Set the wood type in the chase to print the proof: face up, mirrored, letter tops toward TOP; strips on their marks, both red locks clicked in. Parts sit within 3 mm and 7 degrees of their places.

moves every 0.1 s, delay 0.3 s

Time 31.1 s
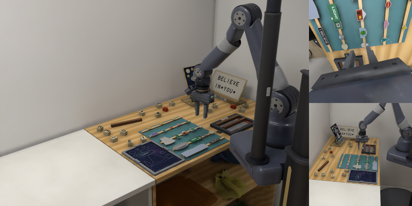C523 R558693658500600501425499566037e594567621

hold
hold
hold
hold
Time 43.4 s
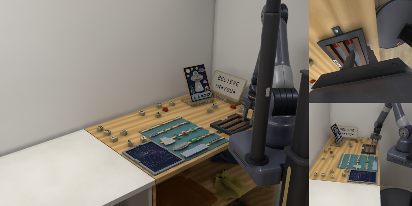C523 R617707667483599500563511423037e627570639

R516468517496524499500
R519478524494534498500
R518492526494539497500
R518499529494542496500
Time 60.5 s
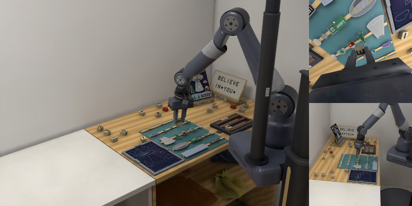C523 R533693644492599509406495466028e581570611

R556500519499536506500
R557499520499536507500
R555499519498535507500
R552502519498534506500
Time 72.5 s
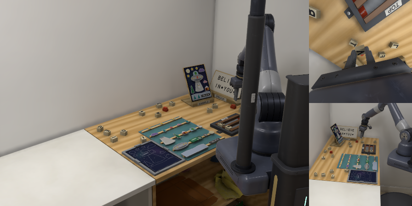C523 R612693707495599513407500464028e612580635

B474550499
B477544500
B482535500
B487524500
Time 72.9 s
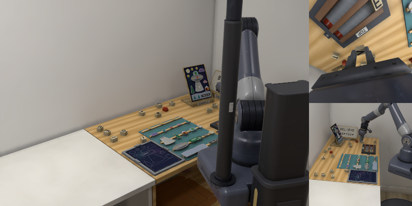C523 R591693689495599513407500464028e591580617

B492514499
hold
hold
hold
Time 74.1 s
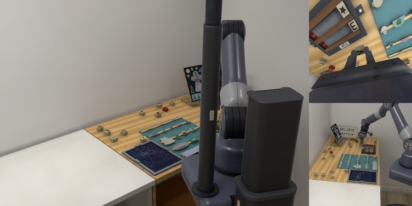C523 R578693676493599513412500452028e578580604

R510499491505456500500
R510500490506457500500
R510500490507456500500
R510501490507456500500
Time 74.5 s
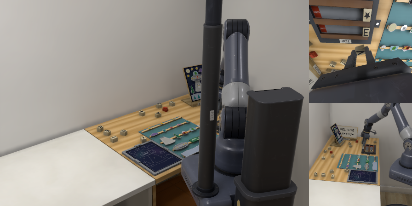C523 R582693672487599512456505410028e581578603

R509503491508457500500
R509505491508459500500
R505508493507470500500
R501511496505481500500
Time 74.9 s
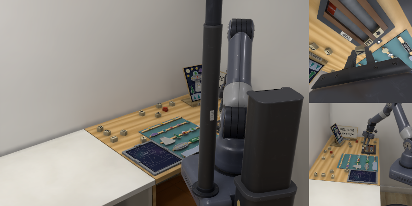C523 R586693668480598510519514403028e586578602

R499508498502490500500
hold
hold
hold
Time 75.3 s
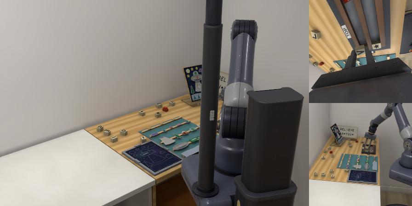C523 R588697665476597509560522423028e589580603

R504501501500500501500
R508503501
R507502501
hold
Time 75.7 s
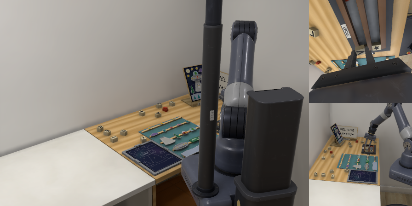C523 R588698665475597509562523425028e589580604

hold
hold
R500504499
R500509499499499501500
R500510499
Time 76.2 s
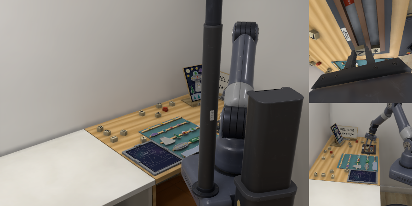C523 R590699666475596508562523425028e590581604

R501507499
R501503498
R501501497
R501500498499500499500
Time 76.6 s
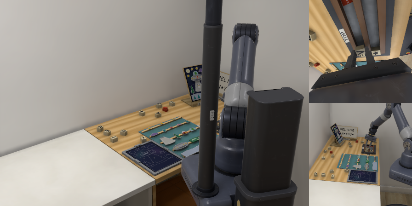C523 R590702666474596507563523425028e591584606

R501500498497500497500
R499502499493500494500
R498504499490500492500
R497506499490500491500
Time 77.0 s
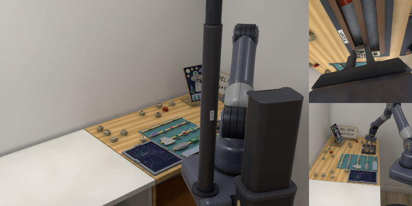C523 R591703666475596506563522425028e591584607

R497506498491500492500
R498505498
R499505498
R500503499500500500500
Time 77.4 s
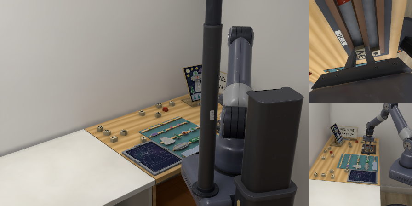C523 R590705666486599494564504423028e587587610

hold
hold
R500500498
R500499498
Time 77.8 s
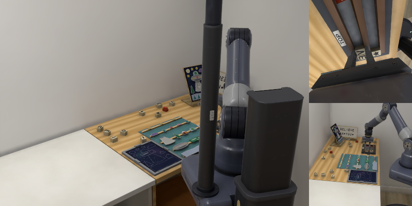C523 R589706666488599491564501423028e586589612

hold
R500499499
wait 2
R500499499500500500510
R500499499500500500509
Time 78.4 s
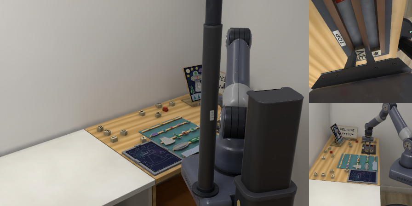C523 R589706665488599491564501423028e586589612

hold
hold
hold
hold
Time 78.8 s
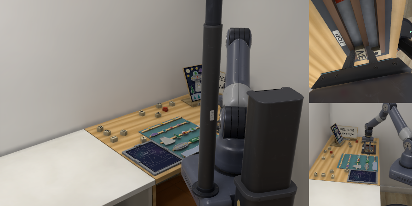C523 R589706665488599491564501423037e586589612

R501489500
R499478501
R485471501500503500500
R468471500500507500500
R453481498501510500500
R443492496501512500500
R438499495500513500500
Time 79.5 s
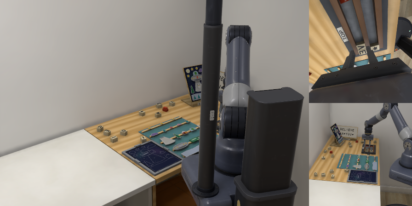C523 R587698666488599491562501422037e584585609

R440500496500512501500
R439500496500512501500
R440499496500512501500
R440499496500512501500
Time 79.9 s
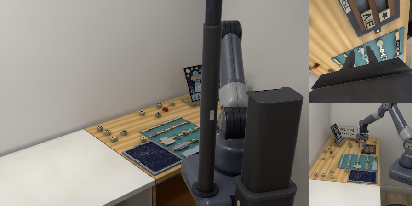C523 R564693665487599494548501412037e573580605

R440499496501512502500
R439499496501513502500
R440499495500513501500
R439500496500512501500
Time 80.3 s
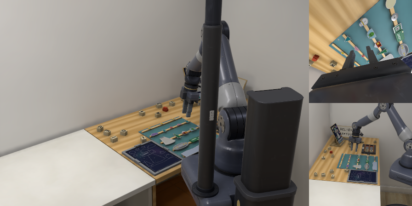C523 R537693664485599497532502405037e560580604

R441500496500512502500
R441499496500512502500
R440499496500512502500
R440499496500512502500
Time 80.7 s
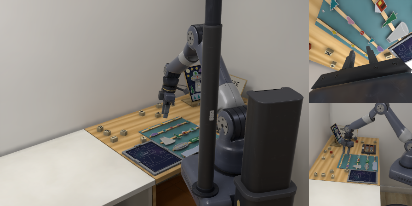C523 R510694663484599500513503401037e546583602

R441499496500512502500
R440499496500512503500
R440499496500513503500
R439499495499513503500
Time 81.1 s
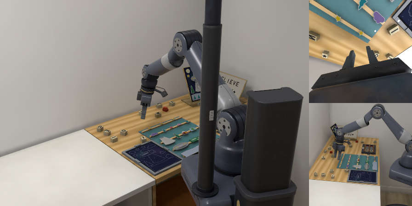C523 R484694661482598504495503400037e534589601

R440500495500512502500
R444504497500511502500
R451508498500509503500
R468513500500506502500
